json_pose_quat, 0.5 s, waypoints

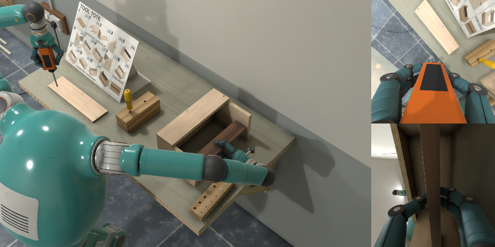R 419 -449 77, 24 97 -1, 0 -1 -100, 11, tips 0 -13 144, 12 16 146, -12 16 147. L 316 220 336, -1 -1 -100, 50 -87 0, 35, tips 0 26 144, 12 -26 146, -12 -26 146. Base. Camera -686 -941 1605, 57 32 -76, 46 -88 -3
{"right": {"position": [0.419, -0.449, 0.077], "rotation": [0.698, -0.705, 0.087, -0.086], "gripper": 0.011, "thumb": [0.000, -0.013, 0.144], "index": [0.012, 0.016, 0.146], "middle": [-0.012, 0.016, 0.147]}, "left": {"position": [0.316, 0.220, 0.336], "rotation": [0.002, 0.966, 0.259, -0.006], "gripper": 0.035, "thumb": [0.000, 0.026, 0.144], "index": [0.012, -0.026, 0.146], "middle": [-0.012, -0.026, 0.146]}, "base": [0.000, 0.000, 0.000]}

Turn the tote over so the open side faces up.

{"right": {"position": [0.423, -0.430, 0.138], "rotation": [0.540, -0.834, 0.100, -0.063], "gripper": 0.000, "thumb": [0.000, 0.018, 0.125], "index": [0.012, -0.015, 0.132], "middle": [-0.012, -0.015, 0.132]}, "left": {"position": [0.315, 0.220, 0.337], "rotation": [0.001, 0.966, 0.259, -0.003], "gripper": 0.020, "thumb": [0.000, -0.010, 0.127], "index": [0.012, 0.003, 0.136], "middle": [-0.012, 0.004, 0.135]}, "base": [0.000, 0.000, -0.001]}
